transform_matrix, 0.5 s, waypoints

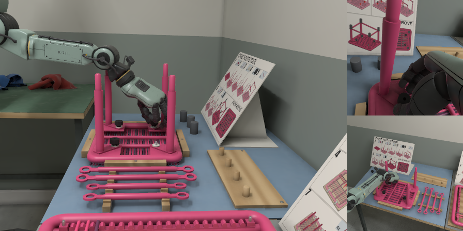R 594 108 57, 11 36 -93, 95 -30 0, 35, tips 19 28 149, 31 82 150, 8 82 150, -13 49 80. Base. Camera 834 -947 372, -16 95 -27, 98 18 3
matrix: 0.280 0.954 0.108 0.594 0.885 -0.300 0.356 0.108 0.372 -0.004 -0.928 0.057; gripper: 0.035; thumb: 0.019 0.028 0.149; index: 0.031 0.082 0.150; middle: 0.008 0.082 0.150; ring: -0.013 0.049 0.080
base: 0.000 0.000 0.000

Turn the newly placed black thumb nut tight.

matrix: 0.279 0.954 0.109 0.628 0.884 -0.300 0.359 0.102 0.375 -0.004 -0.927 0.058; gripper: 0.030; thumb: 0.019 0.034 0.148; middle: 0.008 0.083 0.150
